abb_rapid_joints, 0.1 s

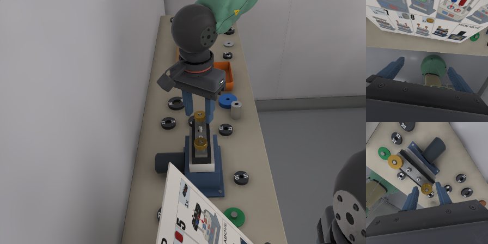R joints 143 25 -141 102 -45 66 158, 757 -137 157, 0 0 -100, 92 -39 0, 43. L joints 120 60 -89 125 -62 103 -112, 553 264 233, 0 0 -100, 0 -100 0, 110. Torso joints 467. Camera 666 402 633, 18 -72 -67, -98 -17 -8
T_ROB_R: MoveAbsJ [142.6,25.1,-140.7,101.7,-45.2,66.2,158.2], vmax, fine, tool0;
T_ROB_R: g_MoveTo 43.0;
T_ROB_L: MoveAbsJ [119.8,60.5,-89.0,124.7,-62.5,103.2,-112.4], vmax, fine, tool0;
T_ROB_L: g_MoveTo 110.0;
Set_torso [466.6];

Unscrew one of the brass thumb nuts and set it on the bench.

T_ROB_R: MoveAbsJ [141.9,25.8,-139.9,101.7,-46.1,66.7,158.7], vmax, fine, tool0;
